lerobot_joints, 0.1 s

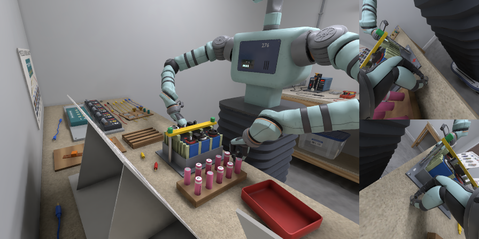R joints 49 57 -76 103 104 -45 -36, 365 -138 14, -1 0 -100, 0 100 0, 3, tips 14 28 104, 14 50 105, 5 38 53. L joints 44 61 -76 114 93 -43 -27, 315 140 15, -1 0 -100, 0 100 0, 1, tips 14 -30 104, 14 -50 105, 5 -37 53. Torso joints 352. Base. Camera 822 482 378, -54 -77 -34, -82 57 2
{"right_j1.pos": 49.2, "right_j2.pos": 56.7, "right_j3.pos": -76.5, "right_j4.pos": 103.2, "right_j5.pos": 104.4, "right_j6.pos": -44.9, "right_j7.pos": -36.3, "right_grip.pos": 4, "right_thumb_x.pos": 14.5, "right_thumb_y.pos": 28.0, "right_thumb_z.pos": 104.0, "right_index_x.pos": 14.3, "right_index_y.pos": 50.2, "right_index_z.pos": 105.2, "right_middle_x.pos": 5.1, "right_middle_y.pos": 37.7, "right_middle_z.pos": 52.7, "left_j1.pos": 44.5, "left_j2.pos": 61.0, "left_j3.pos": -76.4, "left_j4.pos": 113.8, "left_j5.pos": 93.2, "left_j6.pos": -42.6, "left_j7.pos": -27.4, "left_grip.pos": 2, "left_thumb_x.pos": 13.9, "left_thumb_y.pos": -29.7, "left_thumb_z.pos": 103.8, "left_index_x.pos": 14.3, "left_index_y.pos": -50.0, "left_index_z.pos": 104.8, "left_middle_x.pos": 5.0, "left_middle_y.pos": -37.4, "left_middle_z.pos": 52.5, "t1.pos": 351.9, "forward.pos": 0.0, "left.pos": 0.0, "turn_left.pos": 0.0}

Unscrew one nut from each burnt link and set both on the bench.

{"right_j1.pos": 49.3, "right_j2.pos": 56.9, "right_j3.pos": -76.7, "right_j4.pos": 103.7, "right_j5.pos": 102.9, "right_j6.pos": -44.3, "right_j7.pos": -34.9, "right_grip.pos": 7, "right_thumb_x.pos": 14.5, "right_thumb_y.pos": 26.0, "right_thumb_z.pos": 104.0, "right_index_x.pos": 14.3, "right_index_y.pos": 52.2, "right_index_z.pos": 105.2, "right_middle_x.pos": 5.1, "right_middle_y.pos": 37.7, "right_middle_z.pos": 52.7, "left_j1.pos": 44.5, "left_j2.pos": 61.0, "left_j3.pos": -76.4, "left_j4.pos": 113.9, "left_j5.pos": 93.0, "left_j6.pos": -42.6, "left_j7.pos": -27.2, "left_grip.pos": 0, "left_thumb_x.pos": 13.9, "left_thumb_y.pos": -28.7, "left_thumb_z.pos": 103.8, "left_index_x.pos": 14.3, "left_index_y.pos": -51.0, "left_index_z.pos": 104.8, "left_middle_x.pos": 5.0, "left_middle_y.pos": -37.5, "left_middle_z.pos": 52.5, "t1.pos": 351.9, "forward.pos": 0.0, "left.pos": -0.1, "turn_left.pos": 0.0}
